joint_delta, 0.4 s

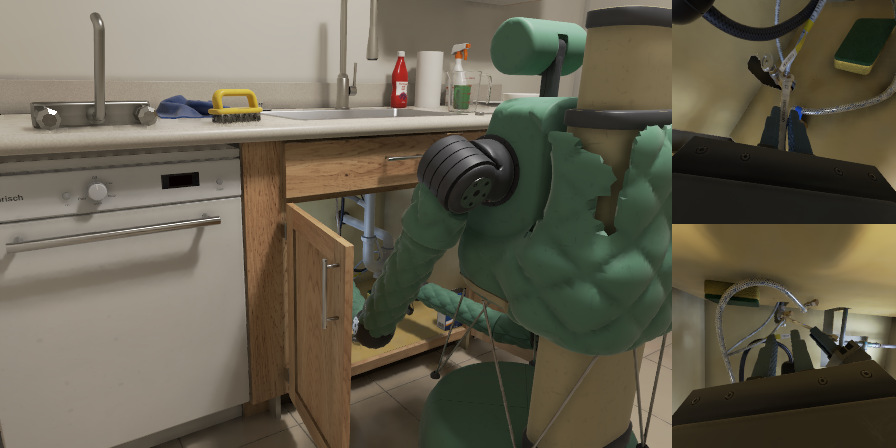R joints 1 1 -11 92 -5 -26 -11, 803 -124 93, 92 13 -38, -25 93 -27, 20. L joints 26 2 -22 67 33 -41 110, 945 -15 89, 63 -48 -60, -77 -34 -54, 12. Torso joints 282. Base. Camera -659 987 906, 82 -50 -28, -52 -85 1

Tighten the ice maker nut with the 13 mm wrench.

L571517471435600393416488 B500500500
